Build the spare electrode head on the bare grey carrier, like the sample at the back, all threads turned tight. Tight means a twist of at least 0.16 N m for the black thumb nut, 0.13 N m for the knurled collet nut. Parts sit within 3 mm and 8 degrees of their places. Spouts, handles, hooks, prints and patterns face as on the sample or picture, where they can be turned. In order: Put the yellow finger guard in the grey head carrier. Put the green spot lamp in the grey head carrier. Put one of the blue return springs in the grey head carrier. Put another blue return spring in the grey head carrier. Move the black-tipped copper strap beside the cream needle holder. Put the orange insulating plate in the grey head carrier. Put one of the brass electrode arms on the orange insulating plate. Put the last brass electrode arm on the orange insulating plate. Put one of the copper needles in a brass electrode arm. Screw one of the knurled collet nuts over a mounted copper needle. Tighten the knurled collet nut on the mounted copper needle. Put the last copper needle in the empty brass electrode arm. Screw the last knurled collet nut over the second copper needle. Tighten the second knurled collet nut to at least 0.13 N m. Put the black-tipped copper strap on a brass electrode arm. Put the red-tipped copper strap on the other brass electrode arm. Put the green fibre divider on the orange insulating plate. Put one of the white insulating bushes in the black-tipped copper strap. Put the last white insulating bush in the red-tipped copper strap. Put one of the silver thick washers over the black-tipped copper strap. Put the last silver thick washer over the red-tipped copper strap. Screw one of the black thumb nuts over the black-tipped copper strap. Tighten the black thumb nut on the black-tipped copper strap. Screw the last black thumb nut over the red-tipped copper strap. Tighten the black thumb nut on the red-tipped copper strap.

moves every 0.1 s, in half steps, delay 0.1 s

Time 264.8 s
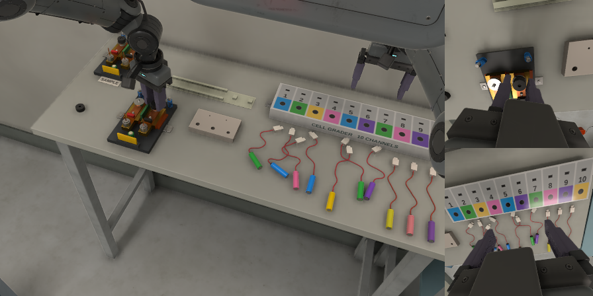C550 R593659432500600500594500467094e587601342 L460690449500600500590500456031e418581397

L500500500500398500500
L500500500500398500500
L500500500500398500500
L502500500500398500500
L500500500500398500500e552526453
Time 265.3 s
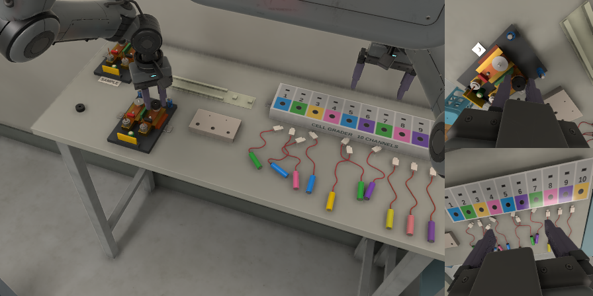C550 R593659432500600500594500467094e587601342 L460690449500600500586500551031e430590383

L500500500500398500500
L500500502500398500500
L502502500500398502500
L500500500500398502500e566516465
L500500500500398500500
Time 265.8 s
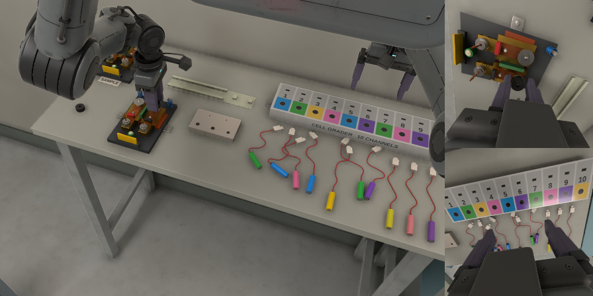C550 R593659432500600500594500467094e587601342 L461690449500600500504500600031e448596372

L500500502500398500500
L502500500500422502500
L500498500500464502500
hold
L498500502
